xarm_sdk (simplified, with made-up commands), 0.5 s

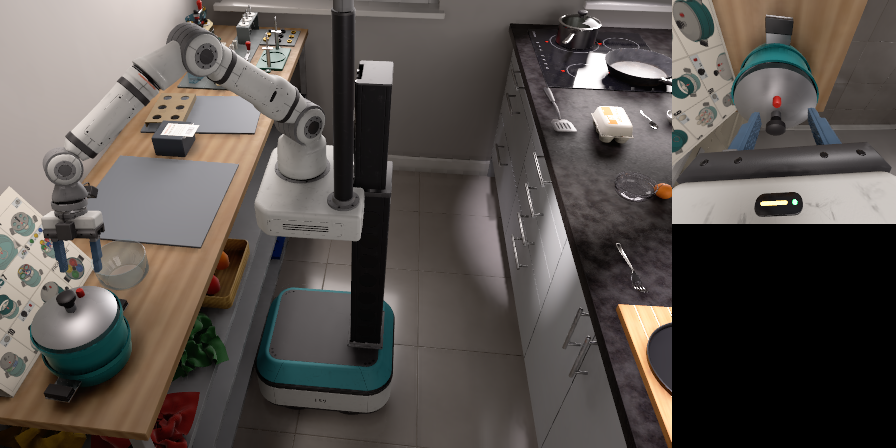R 463 547 241, -4 36 -93, -100 -10 0, 64. Base. Camera -191 1341 1106, 9 -75 -66, -99 -11 -1
arm.set_servo_cartesian([462.9, 547.4, 241.4, -180.0, 21.0, -84.3])
arm.set_gripper_position(496)
base.move(0.0, 0.0, 0.0)

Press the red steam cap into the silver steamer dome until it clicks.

arm.set_servo_cartesian([438.7, 517.5, 311.3, -180.0, 0.2, -84.6])
base.move(0.2, 0.0, 0.0)
